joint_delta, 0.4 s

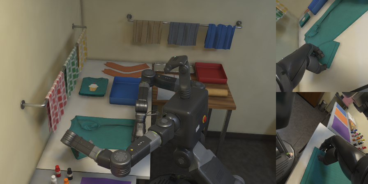R joints 101 -7 -92 110 91 -50 1, 203 205 33, -1 0 -100, -44 90 0, 18, tips 16 33 123, 21 65 125, 4 67 125, -12 69 122, -28 71 109. L joints 92 83 -83 86 121 -71 -69, 461 459 32, 5 3 -100, -43 90 0, 28, tips 15 -26 124, 21 -69 125, 4 -69 125, -12 -69 122, -28 -71 109. Torso joints 184. Base. Camera -408 1339 1246, 42 -72 -55, -85 -52 4

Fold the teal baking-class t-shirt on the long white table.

R446500499497452478499511t500492502i500504501m500502501r500500500l500500500 L479498487493507527483501t500501500i500500500m500500500r500499500l500500500 T501 B500500500
